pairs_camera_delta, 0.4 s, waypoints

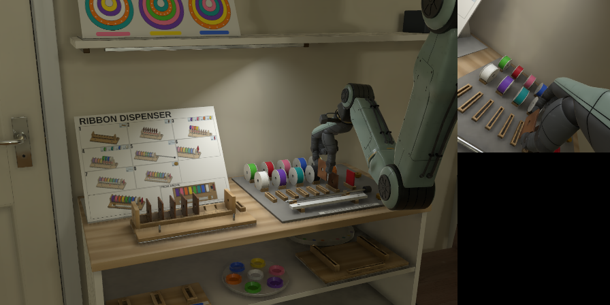R 291 38 1462, 0 96 28, -35 -27 90, 28, tips 19 23 149, 19 88 150, 8 53 80, -13 49 71. Base. Camera 542, 0 -96 -28

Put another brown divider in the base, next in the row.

position x=-69 y=-19 z=-45 rotation rx=+1.0 ry=-0.6 rz=+0.3 grip=-15 thumb thumb_x=+1 thumb_y=+13 thumb_z=-2 index index_x=+1 index_y=-12 index_z=-2 middle middle_x=+0 middle_y=+1 middle_z=-4 ring ring_x=+0 ring_y=+1 ring_z=-4 | base forward=+0 left=+0 turn_left=+0.0
